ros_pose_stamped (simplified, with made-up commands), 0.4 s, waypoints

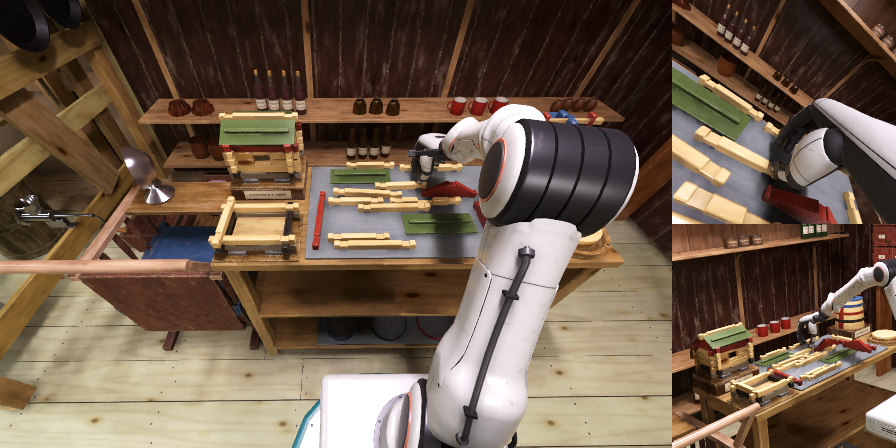R 768 -130 56, 18 0 -98, 98 -1 18, 27, tips 21 43 177, 34 91 178, 9 90 178, -14 57 94, -30 55 85. Base. Camera 21 155 634, 67 -1 -74, -1 -100 0
pose: {position: {x: 0.7676, y: -0.1302, z: 0.0564}, orientation: {x: 0.708, y: 0.701, z: 0.065, w: 0.062}}
gripper: {position: 0.0266}
thumb: {thumb_x: 0.0212, thumb_y: 0.0426, thumb_z: 0.1765}
index: {index_x: 0.0336, index_y: 0.0905, index_z: 0.1783}
middle: {middle_x: 0.0089, middle_y: 0.0905, middle_z: 0.1776}
ring: {ring_x: -0.0138, ring_y: 0.0570, ring_z: 0.0937}
little: {little_x: -0.0305, little_y: 0.0552, little_z: 0.0847}
base: {forward: 0.0000, left: 0.0000, turn_left: 0.000}

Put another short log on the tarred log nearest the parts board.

pose: {position: {x: 0.7654, y: -0.1249, z: 0.0673}, orientation: {x: 0.708, y: 0.701, z: 0.058, w: 0.062}}
gripper: {position: 0.0247}
thumb: {thumb_x: 0.0212, thumb_y: 0.0435, thumb_z: 0.1766}
index: {index_x: 0.0336, index_y: 0.0895, index_z: 0.1783}
middle: {middle_x: 0.0089, middle_y: 0.0895, middle_z: 0.1776}
ring: {ring_x: -0.0138, ring_y: 0.0570, ring_z: 0.0930}
little: {little_x: -0.0302, little_y: 0.0552, little_z: 0.0848}
base: {forward: -0.0001, left: 0.0002, turn_left: 0.000}
